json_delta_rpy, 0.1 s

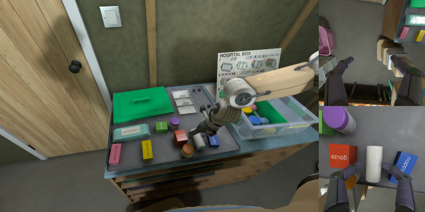R 354 -302 49, 22 9 -97, -9 -99 -12, 49, tips 0 -33 146, 0 32 146. L 368 349 384, 0 0 -100, 0 -100 0, 91, tips 0 54 146, 0 -53 147. Base. Head -18 46. Camera 96 -25 601, 66 -21 -72, -31 -95 0

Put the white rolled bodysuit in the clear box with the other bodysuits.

{"right": {"position": {"x": -0.1, "y": 0.0, "z": -3.6}}, "left": {"grip": 0.73}}
